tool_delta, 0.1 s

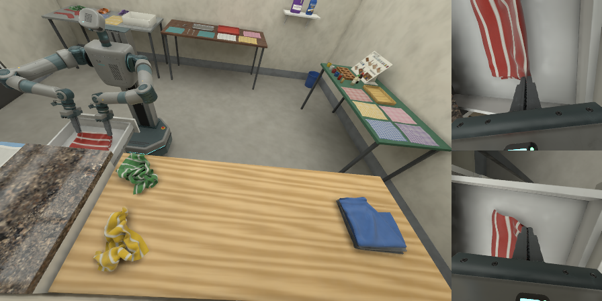R -981 967 878, -1 94 -34, 3 34 94, 3. L -762 968 872, -1 94 -34, 3 34 94, 2. Base. Camera 1752, 8 77 63, 99 -11 0

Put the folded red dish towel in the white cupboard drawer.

R500529508500500500502 L500529508500500500498 B500500500
